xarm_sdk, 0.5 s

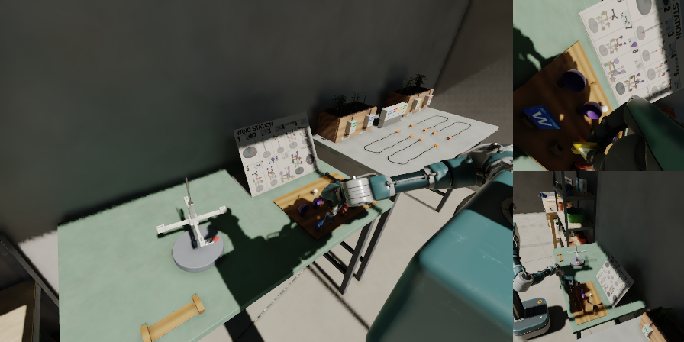R 452 -354 85, 0 -50 -87, 100 -1 0, 0, tips 15 39 124, 24 53 126, 7 53 125, -10 40 58, -21 40 53. Base. Camera 88 270 683, 67 -49 -56, -58 -81 2
arm.set_servo_cartesian([452.2, -353.6, 84.9, 179.9, 29.8, 89.4])
arm.set_gripper_position(0)
arm.move_thumb(15.3, 39.2, 123.9)
arm.move_index(23.7, 53.4, 125.6)
arm.move_middle(7.0, 53.3, 124.9)
arm.move_ring(-9.7, 40.4, 57.8)
arm.move_little(-21.4, 39.9, 52.7)
base.move(0.0, 0.0, 0.0)

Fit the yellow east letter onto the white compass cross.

arm.set_servo_cartesian([454.8, -339.7, 102.5, 180.0, 29.7, 91.6])
arm.move_thumb(17.2, 53.5, 118.7)
arm.move_index(21.9, 45.8, 122.6)
arm.move_middle(6.1, 46.5, 121.5)
arm.move_ring(-10.7, 42.4, 55.6)
arm.move_little(-21.7, 42.0, 50.6)
